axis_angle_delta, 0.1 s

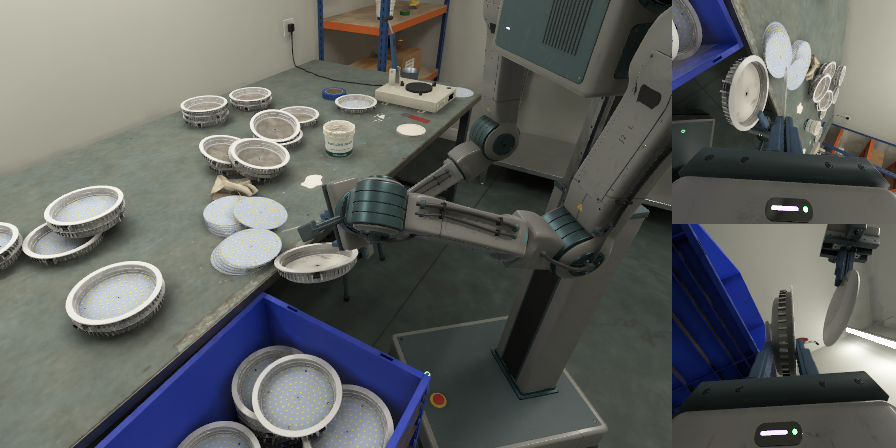R 466 -60 797, 66 72 19, 8 -33 94, 31. L 508 48 973, 21 -77 -60, 16 -58 80, 1. Camera 607 657 1412, -15 -79 -59, -98 19 -1

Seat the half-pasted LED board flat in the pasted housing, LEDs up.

right position: 0.4 0.3 0.1; rotation: 0.41 -0.36 0.84 1.1; gripper: 0.0
left position: 0.0 0.0 0.0; rotation: -0.95 -0.32 -0.06 0.1; gripper: 0.0
